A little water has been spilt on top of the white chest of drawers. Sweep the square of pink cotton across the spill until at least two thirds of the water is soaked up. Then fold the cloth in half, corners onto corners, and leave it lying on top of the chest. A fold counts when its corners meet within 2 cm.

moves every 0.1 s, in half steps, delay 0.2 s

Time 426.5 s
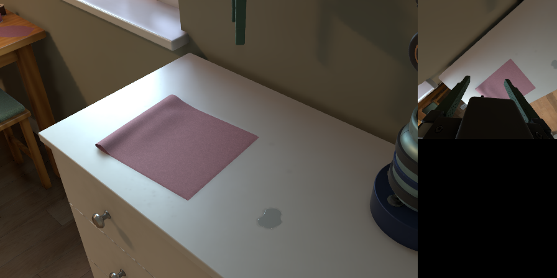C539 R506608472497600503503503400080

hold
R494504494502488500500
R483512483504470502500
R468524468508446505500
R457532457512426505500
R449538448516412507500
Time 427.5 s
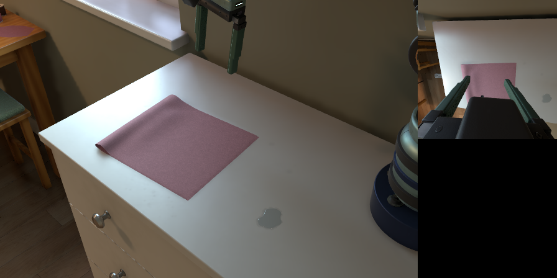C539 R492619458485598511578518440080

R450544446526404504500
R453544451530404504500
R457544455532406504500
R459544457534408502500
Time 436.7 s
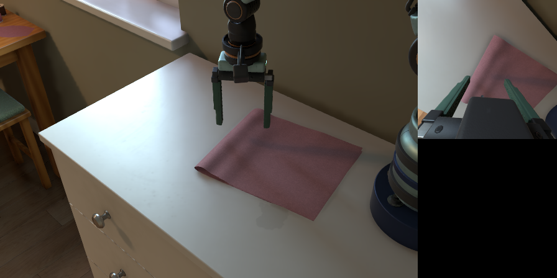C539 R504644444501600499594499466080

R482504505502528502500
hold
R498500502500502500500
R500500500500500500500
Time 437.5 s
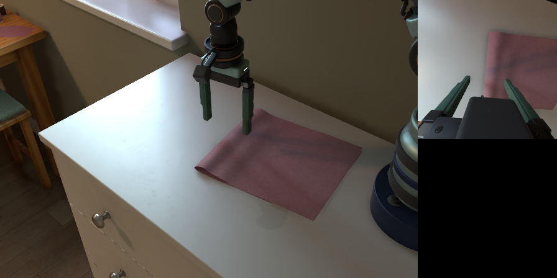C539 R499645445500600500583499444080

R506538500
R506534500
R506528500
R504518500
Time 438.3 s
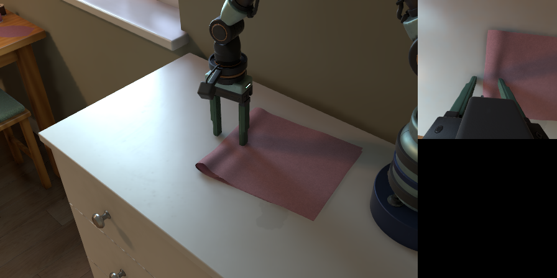C539 R501654446501600500583499444050

R502506500500500500460
R502506498500500502460
R500506500502500502473
hold
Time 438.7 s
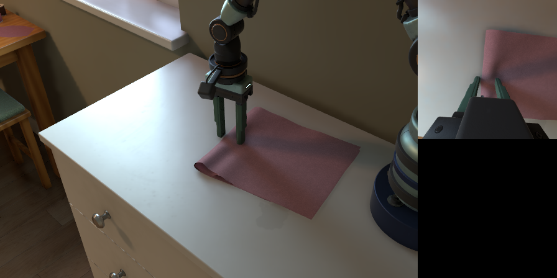C539 R501654445501600499582499443011

hold
R500506500500498500497
hold
R500506500500500500503
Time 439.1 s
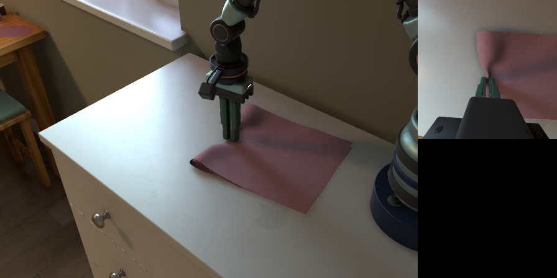C539 R501654446501600500583499444005

hold
hold
hold
hold
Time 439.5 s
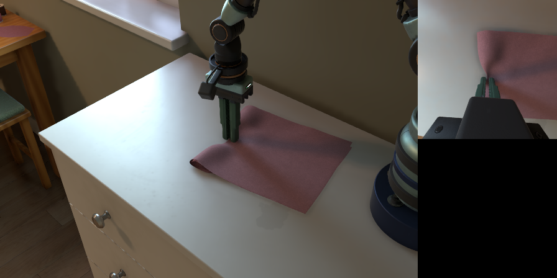C539 R501654446501600500583499444007

R500506498500500500493
hold
hold
hold
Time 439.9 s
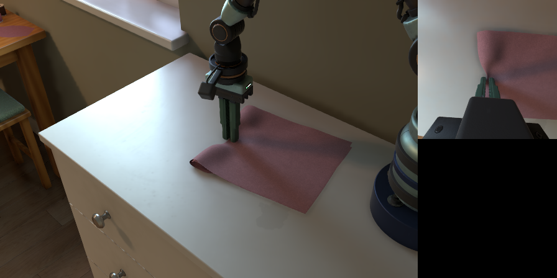C539 R501654446501600500583499444002

hold
hold
R487502511
R474498522
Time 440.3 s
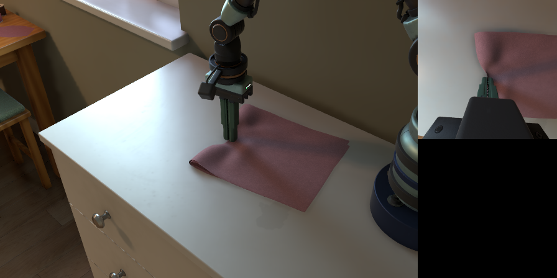C539 R501654446501600500583499444002

R462494531500500498500
R457490537498500498500
R453490539
R453492541
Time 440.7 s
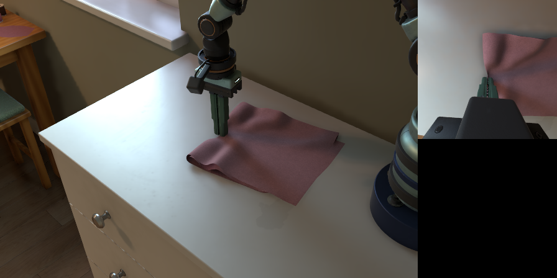C539 R494653452502600499583498444002

R453496541
R453498541
R453498539
R451498541
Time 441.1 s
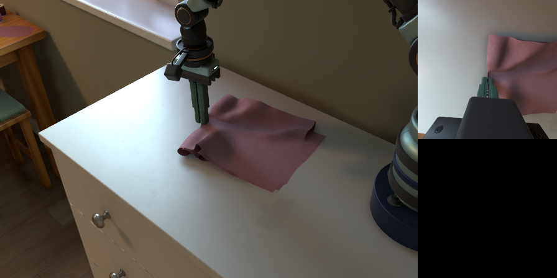C539 R484652460502600498583497444002

R451500541
R451500541
R453500539
R455498539
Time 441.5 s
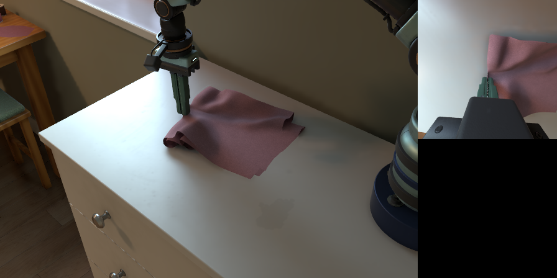C539 R474652469502600498583497444002

R462498533
R470500524
R483500513
hold
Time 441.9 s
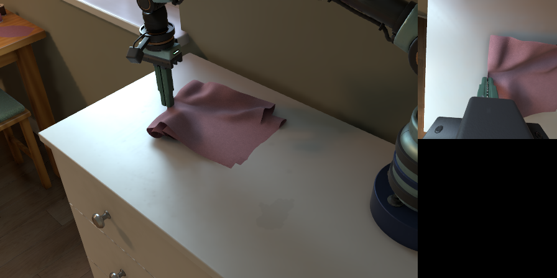C539 R467652475502600498583497444002

hold
hold
hold
hold
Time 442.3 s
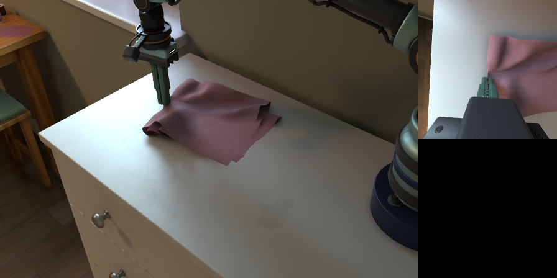C539 R466652476502600499583498444002

hold
hold
hold
hold
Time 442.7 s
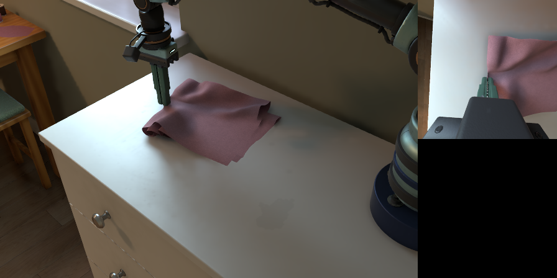C539 R466652476502600499583498444002

hold
hold
hold
hold
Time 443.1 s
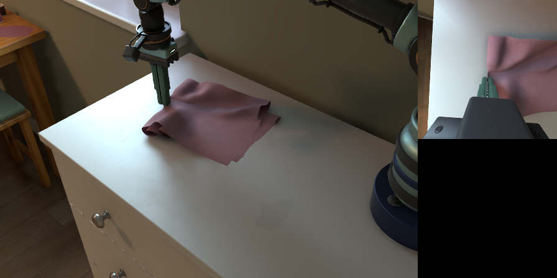C539 R466652476502600499583498444002

hold
hold
hold
hold
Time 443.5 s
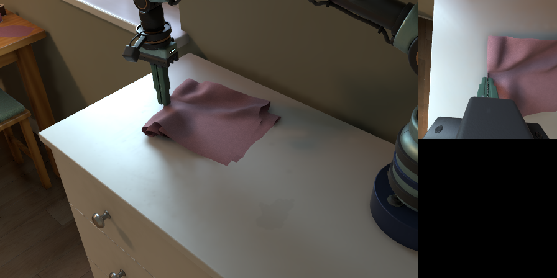C539 R466652476502600499583498444002

hold
hold
hold
hold
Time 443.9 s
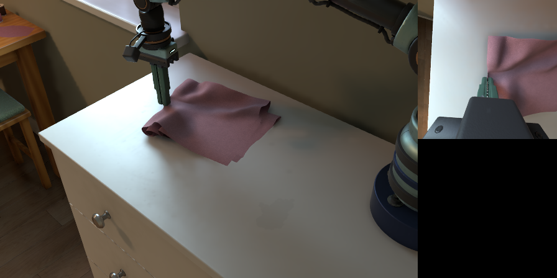C539 R466652476502600499583498444002

hold
hold
R500500500500500500511
hold
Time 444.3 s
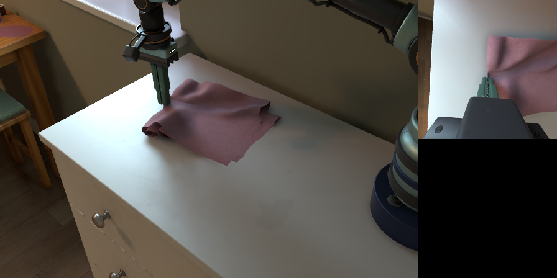C539 R466652476502600499583498444002

hold
hold
hold
hold
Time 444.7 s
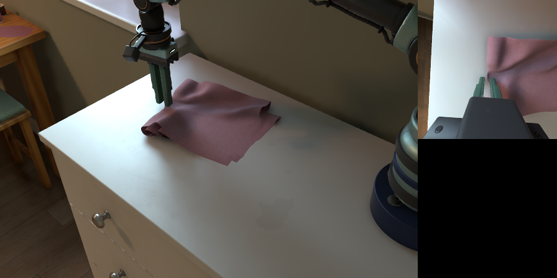C539 R466652476502600499583498444013

R500480500502500502500
R502460498504500504500
R513442489505500508500
R526438476509500513500
